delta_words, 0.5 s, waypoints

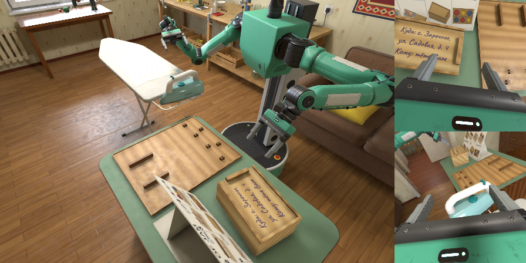R -119 478 1247, 32 28 -91, -95 10 -31, 110. L 216 563 551, -58 76 -30, -47 0 88, 90. Base. Camera 803, 0 67 74, 100 1 0

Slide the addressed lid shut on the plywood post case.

R right 0 tipaway 0 L right 1 up 2 tipaway 0 B500500500
